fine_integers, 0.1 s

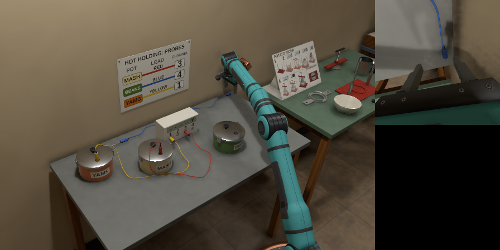R 1029 -351 71, 10 -25 -96, 99 10 7, 69. Base. Camera -412 1016 1234, 65 -48 -59, -57 -82 4
102876,-35090,7121,19503,21405,-1744,6863,0,0,0

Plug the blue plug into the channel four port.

103019,-35397,6577,19562,21375,-1843,6863,14,1,-2
